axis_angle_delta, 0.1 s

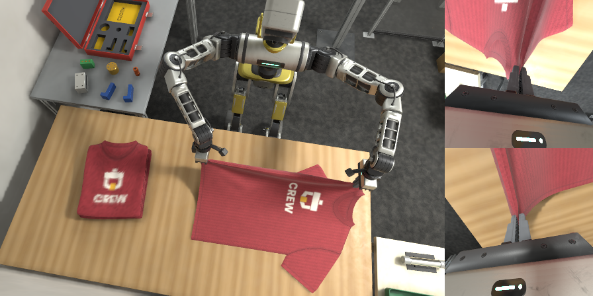R 538 -207 939, 11 0 -99, 99 2 11, 4. L 530 426 939, 11 0 -99, -99 -1 -11, 4. Base. Camera 926 -69 2104, -36 -6 -93, -18 98 1

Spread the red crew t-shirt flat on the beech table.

right position: -0.7 -0.5 2.9; rotation: -0.19 -0.98 0.00 2.2; gripper: 0.2
left position: -0.8 -0.5 2.8; rotation: -0.01 -1.00 0.00 2.5; gripper: 0.2
base: 0.0 0.0 0.0
